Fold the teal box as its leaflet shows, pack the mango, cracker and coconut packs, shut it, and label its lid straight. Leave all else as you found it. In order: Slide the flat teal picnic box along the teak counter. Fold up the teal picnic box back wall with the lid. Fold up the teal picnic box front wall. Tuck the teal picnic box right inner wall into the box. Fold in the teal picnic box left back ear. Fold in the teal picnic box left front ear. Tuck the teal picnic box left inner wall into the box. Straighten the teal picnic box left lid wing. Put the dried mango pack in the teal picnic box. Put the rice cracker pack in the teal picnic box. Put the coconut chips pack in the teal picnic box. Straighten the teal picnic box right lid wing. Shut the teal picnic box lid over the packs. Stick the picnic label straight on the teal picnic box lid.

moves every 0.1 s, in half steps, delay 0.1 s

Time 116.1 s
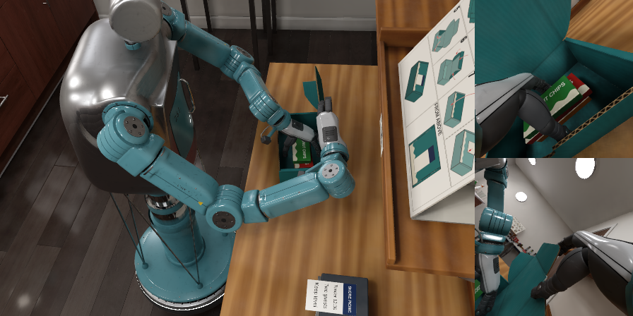C550 R537720458515561578492422562088t519495624i520598625m504598625e471735406 L525777482502600500400502505088t515506624i522401626m504403625e478739553

R490508508478476480500
R491508510474478479500t489503499i503499501 Lm501494501
R493510511470482480500i503498501
R493510513468486481500t488503499i504498501 Lm501497501
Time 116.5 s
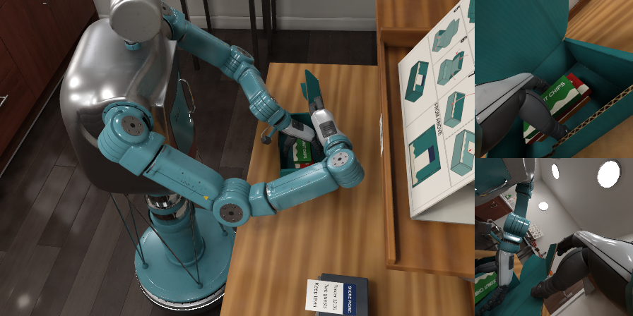C550 R534721459510568572474432568087t520496625i519598625m504598625e475729406 L525777481502600500400502504089t515505624i522401626m504401625e478739553

R495512513466490481500t488503499
R494512515463494484500t488502499i503498500 Lt500496500i499501500m500500501
R496514515464500487500 Lt500492501i499504501m500503500
R498514516464506489500t490501500 Lt500488501i500506501m500504500
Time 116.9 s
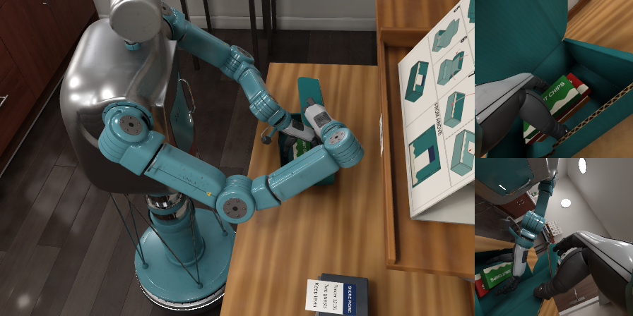C550 R532724460514583554460455580085t515498624i521597626m504598625e477725405 L525777481502600500400502504090t515505624i521401626m504398625e478739553

R498516516463510491500t492501500 Lt500490502i500505501m500505500
R498516516465512493500t495500500 Lt500492502i500502500m500505501
R498516514466514497500t497500500 Lt500495501i500501500m500504501
R499514512469520500500t500499500 Lt500496501
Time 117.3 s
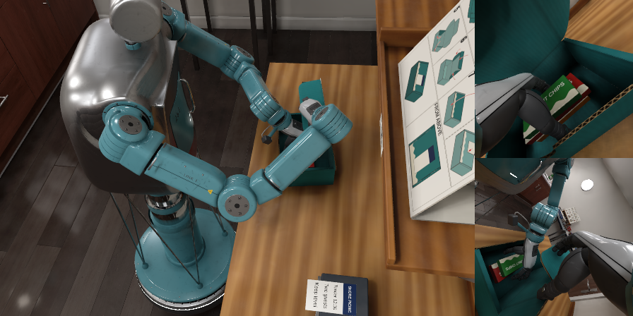C550 R531727462522593530463480591084t508498624i523596625m504598625e478723405 L525777481501600500400501505087t515503625i521405626m504398625e478739553

R501514511472522503500t504499500i499501500 Lt500494501i500502500
R502512507481514501500t507499500i498501500
Rt506499500 Lt500493501m500504501
R504508501498502501500t504499500
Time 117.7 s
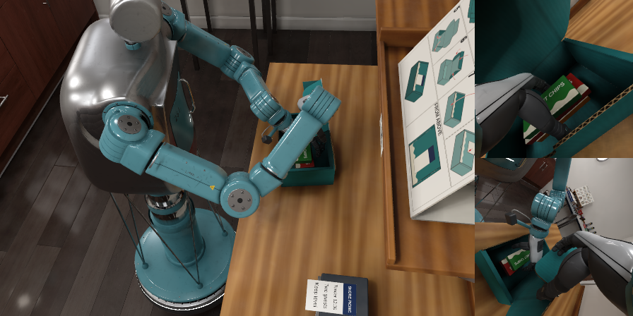C550 R530729464524597509475497597085t511497624i522597625m504597625e480721406 L525777481501600500400501505086t515503625i521405626m504398625e478739553

hold
Lt500495501i500500501
Rm501499500
hold
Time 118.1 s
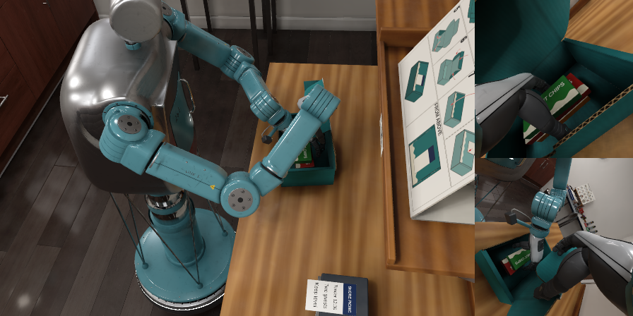C550 R530729464524597509475498597086t515497624i521597625m504598625e480721406 L525777481501600500400501505086t515503625i521405626m504398625e478739553

R504498485505504503500t500495500i500505500m501504501 Lt500491501i500503500m500505501
R508488461518512509500t500494500i500506500m500506501 Lt500490501
R509482442526518513500m500505501
R508480438525522515500m500502500
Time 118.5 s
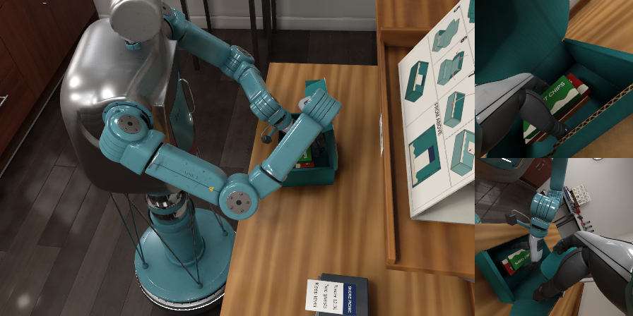C550 R530727461521597514479491597096t515492624i521602625m505604625e478722403 L525777481501600499400501505086t515503625i521406627m504398625e478739553

R506480444525524517500
R503478447522524518500m500499500
R503480447520524520500m499498500
R507484448520524520500 Lt501491501
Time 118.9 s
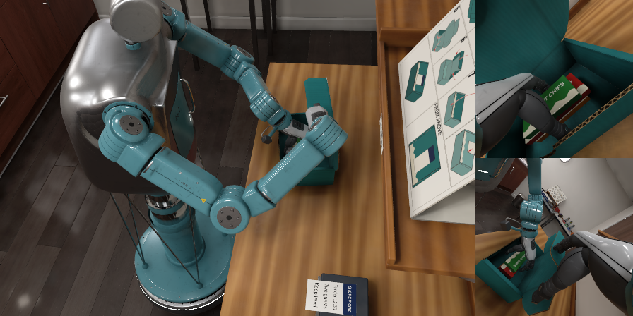C550 R531722449514595528497472596096t515491624i521602625m505605626e474724396 L525777481501600499400501505086t515503625i521406626m504398625e478739553

R518494447517524521500 Li500502500
R533506443515524522500 Lt501492501
R547514440512524524500
R553516439512524526500 Lt500493501i500501500
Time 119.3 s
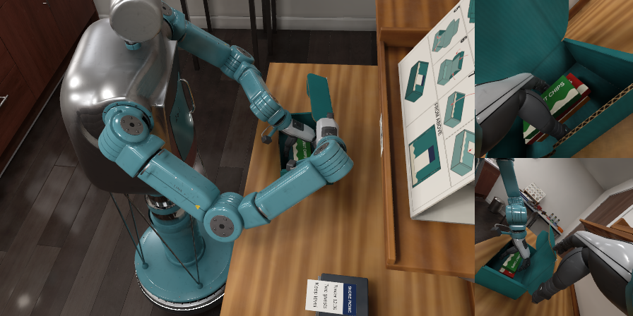C550 R534721437505592539520461590096t515491624i521602626m504604626e471724392 L525777481501600500400501505086t515503625i521406626m504398625e478739553

R548530448510522525500 Lt500494501m500504501
R534552463510522525500 Lt500495501i501500500
R521576483512522526500 Li500499500
R509596498512520524500 Lt500496501m500503501
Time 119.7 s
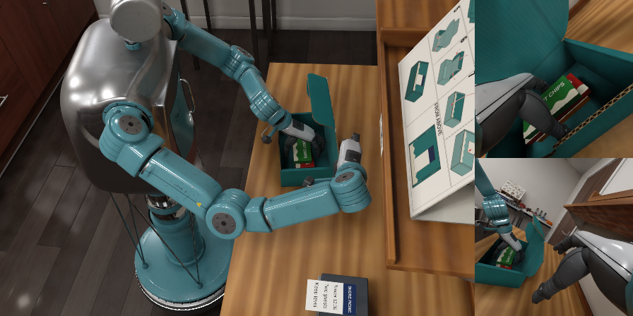C550 R543727427495588547542459581096t515491624i521602626m504604626e473720391 L525777481501600500400501505086t515503625i521406626m504399625e478739553

R498602508511518523500
R491596512511516523500 Lt500495501
R476570514509512515500 Lt500493501i500501501m500504501
R455538522505508505500 Lt500492501i500502501
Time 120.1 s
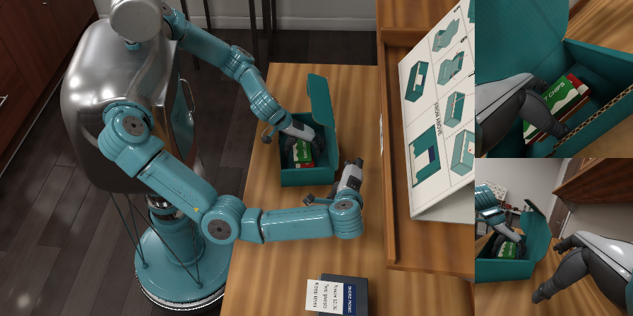C550 R542747428486581556560462570096t515491624i521602626m504604626e468730394 L525777481501600500400501505086t515503625i521405626m504399625e478739553

R440516524503506495500 Lt501491501i500503500
R434512524505510487500 Lt501490501i500504500m500505501
R438514532508512484500
R447514544508512484500
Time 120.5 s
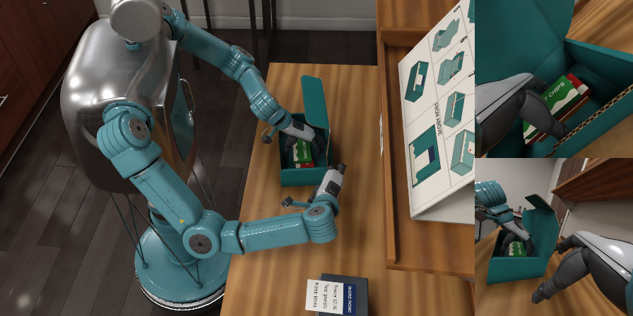C550 R531753433492580560564458564096t515491624i520602625m504604626e453743392 L525777481501600500400501505086t515503625i521406626m504399625e478739553

R463512556506512483500i502502500 Lt501492501i500502500
R477510564507512481500i503502500 Lt501494501i500501500m501504501
R492506562506510483500 Lt501495501i501500500
R504504550505506489500i503501500 Lt501497501i500499500m501503501
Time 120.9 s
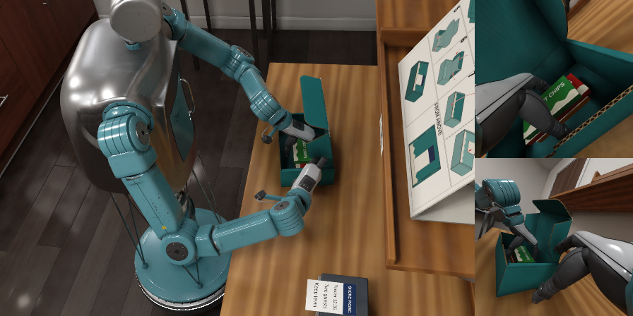C550 R523755444509576564564446555096t515491624i520603625m504604626e437753396 L525776481501600500400501505084t515502625i521406626m504399625e478739553

R510504534503504495500 Lt500498500i500498500
Ri502502499
R501500488498496501500 Lt500496500i500501500
R496496458496490509500
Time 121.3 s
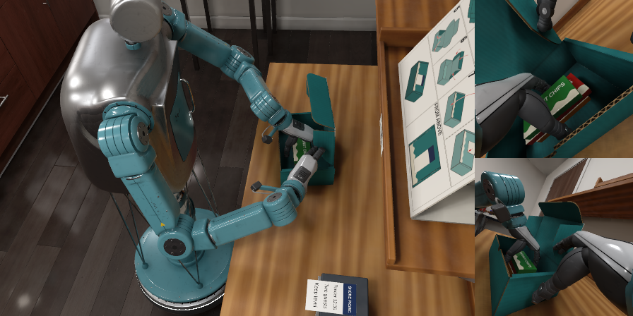C550 R523756451516574566563441551096t515491624i522603625m504604626e435756401 L525777481501600500400501505085t515502625i521404626m504399625e478739553

R507494432494486517500 Lt500497501i500501500
R532492415491484520500i500505498 Lt500498501i500499500
R536492431494486517500i499506498 Lt500499500
R519494466i499504499
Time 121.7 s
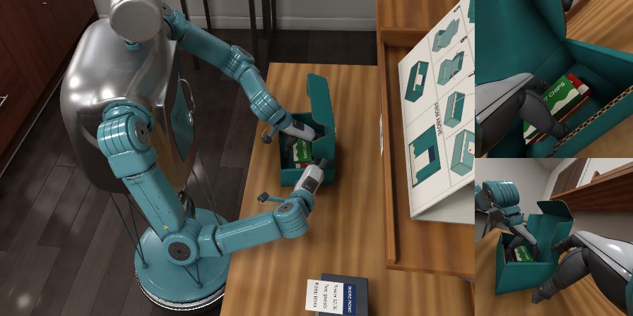C550 R525754438502578563563450559096t515491624i523600626m504604626e443749393 L525776481501600500400501505085t515502625i521405626m504399625e478739553

Lt500496501i500501500
R500502498498500501500i499501500 Lt500496501
R502502499 Lt500498501i500499500
Lt500497500i500499500
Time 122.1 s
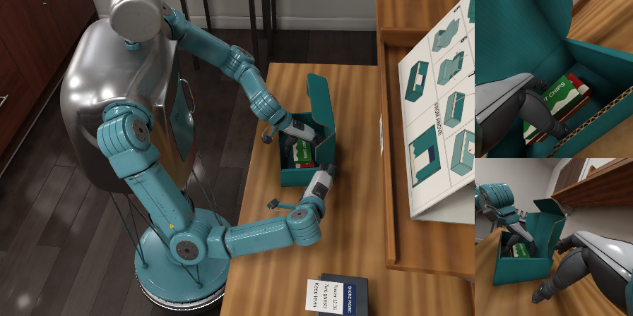C550 R527754434497578562563453562096t515491624i522603625m504604626e447746391 L525776481501600500400501505085t515502625i521405626m504399625e478739553

R499490496499502496500 L495506503t500498500
R498470485497502487500 L495476503t500502500i500497500m500500501
R496454476496502483500 L499438504500502502500t500507499i500494499m500499500
R492448475495500480500 L501404504500506500500t500508499i500493499e530462504
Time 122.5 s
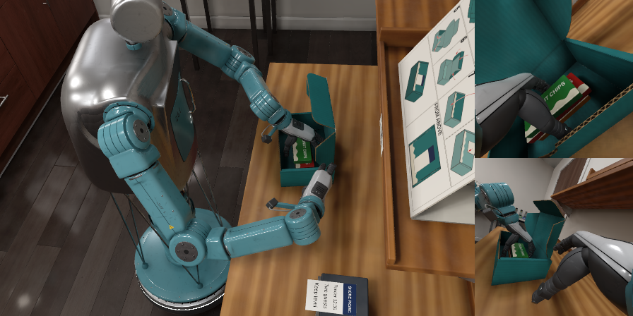C550 R527751432501579561562452562096t515491624i521601626m504604626e446746390 L524775482500600500400500505084t515501625i521404626m505400626e478738553

R491448477495500480500 L497400512500508500500i500496499e530458510
R494450482496500483500 L487408519500510500500
R496450491498500483500 L466434537500512500500
R496448499498498485500 L440466557502516500500
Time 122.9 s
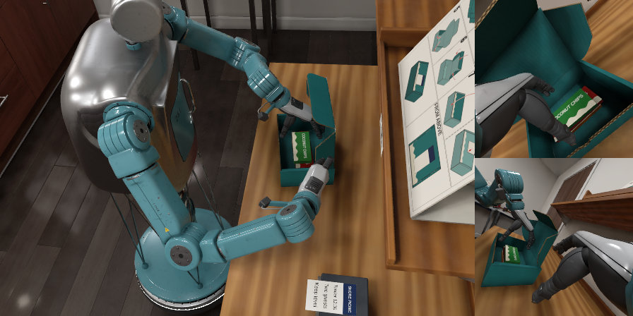C550 R526740427513580558555446563096t515491624i521601626m504604626e445744386 L523755484500600500401500510096t515509624i521397625m504397625e484731555

R498446508500496485500 L429490575502520500500
R498446514502494486500 L435496582500522500500
R499448520501494488500 L454498591500524500500
R499448520501494488500 L479496604499526498500e443474634
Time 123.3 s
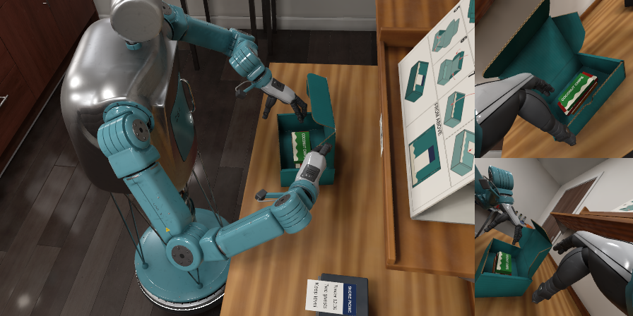C550 R526728428520579558547440565096t515491624i521601626m504604626e447742385 L510750499501600500403501524096t515509624i521397625m504397625e479732571

R501452521501492488500 L496496613499528498500e426454644
R503458521501490490500 L500494614497528497500e411440638
R507472522502488492500 L504492606497530495500e403428622
R513490522506486493500 L512492598495530495500e404418599
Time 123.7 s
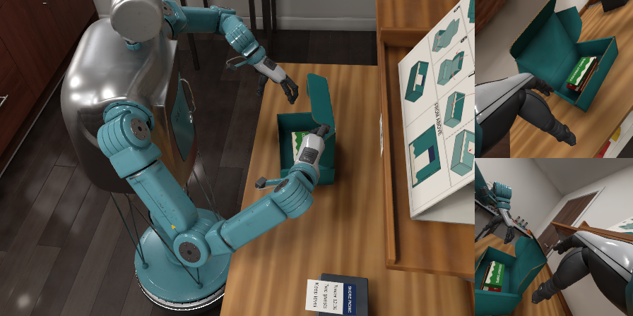C550 R526717433523577560537436567096t515491624i521601626m504604626e452739385 L507748522503600498410504543096t515509624i521397625m505397625e463724601

R519500523506484493500 L532488583488528497500
R521506524505482495500 L559482561482528497500
R521506522505480497500 L580478541478528496500
R521506522505480497500 L590476527476528496500
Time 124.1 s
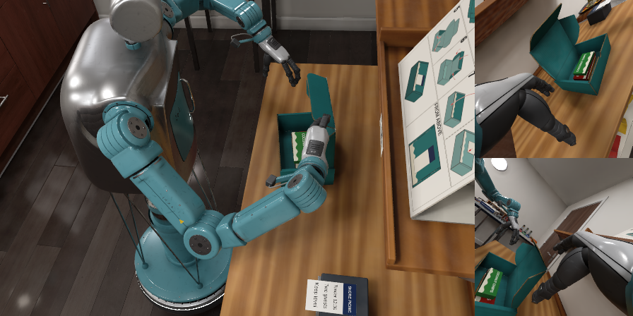C550 R529716438519573565526432569096t515491624i521601626m504604626e458737390 L514745539505599489422511561096t515509624i521397625m505397625e448709616

R519506523505482495500 L595474510474528497500
R519506523505482495500 L596474488476528498500
R521508522503482495500 L593478468478528498500
R521508522505482495500 L590478455478526498500
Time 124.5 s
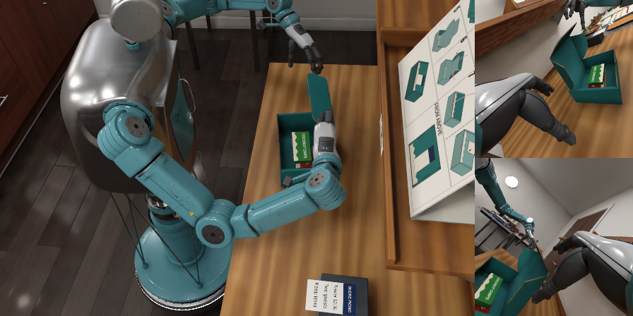C550 R533717443511570570514429569096t515491624i521601626m504604626e466734395 L534740541502595470436525573096t515509624i521397625m505397625e459714609

R516510525505484497500 L565480438480524497500
R512512524502488499500 L532484415482522497500
R508516525500494498500 L504490404484518498500
R506522526 L491492405488516499500
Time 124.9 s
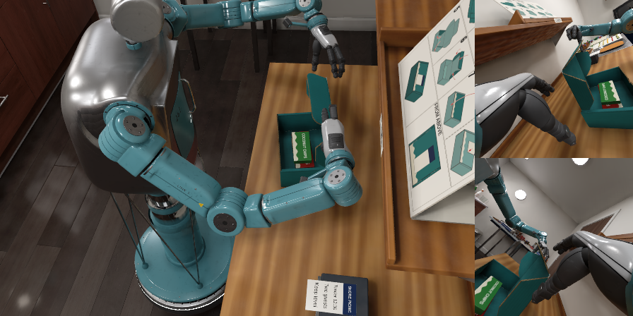C550 R536719448505568573505426568096t515491624i521601626m504604626e472730401 L547735529497590457450536579096t515509624i521397625m505397625e475719592

R504522524 L489496421492510500500
R501516519 L489498446
R501510513 L489500470
Le501498504
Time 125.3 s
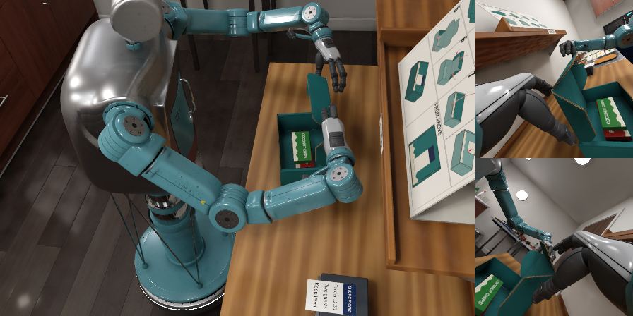C550 R537723453504568574503426568096t515491624i521601626m504604626e472732404 L546734510492586450458543580096t515509624i521397625m505397625e480721584

hold
L502500500
hold
R495502505496500499500 L495500495
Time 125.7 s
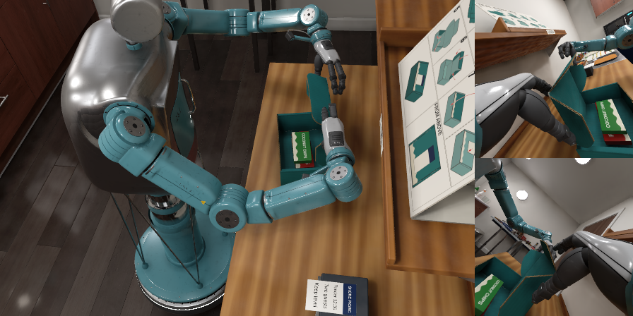C550 R537724454504568574503426568096t515491624i521601626m504604626e472732404 L545734508493586450458543580096t515509624i521397625m505397625e480721584

R487504517486498498500 L487502488500498500500
R482506528480498499500 L480502482500496500500
R479506532480500499500 L481500479498496500500
R480506530482500497500 L483502477500496500500
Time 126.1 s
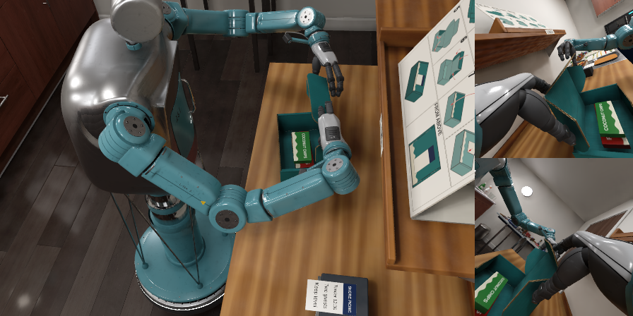C550 R535725457505574567502433574096t515491624i521601626m504604626e472733404 L543734506494586450456543579096t515509624i521397625m505397625e479722585

R482506528488500497500 L486504476502494500500
R481508526491498496500 L485506478502492500500
R476514523494494492500 L482510481504494501500
R469518515494488490500t501502501i501502500 L479514484506500500500
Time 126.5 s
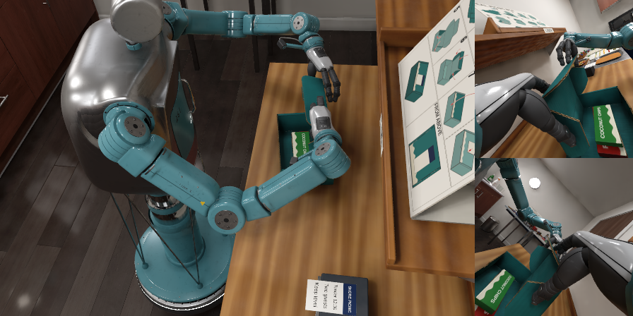C550 R532726462506580560501440580096t515489623i521602626m504604626e470735404 L540734501495587450454542578096t514510624i521397625m505397625e477723586

R461524508494480490500i501502499 L476520490511504499500
R458530504495474488500 L477524494513504499500t502498501
R458536502496474484500t500504501i500498501 L476528498510502501500
R461540500496476484500t500506502i500494502m500498500 L478530498506502500500t502498501
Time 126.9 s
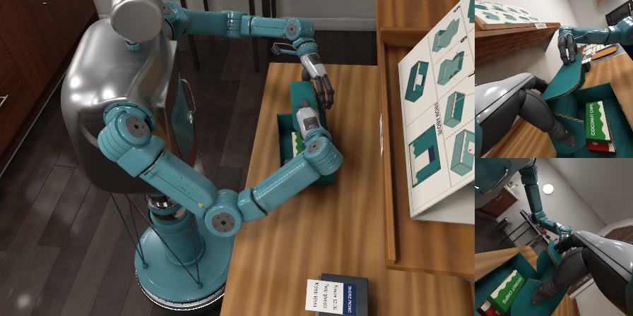C550 R523731465505582556485445582096t515489624i521604624m504604626e468737404 L535739499496590457454537581096t514510623i521397625m505397625e477724586

R461544498496476484500 L480530499504502499500t502498501
R465546499494480484500i500495501m501497500 L481532501503500497500
R469550498494484484500t500502500i500498500 L483536502500498494500
R474548497496490484500i500501500 L485534502498496493500
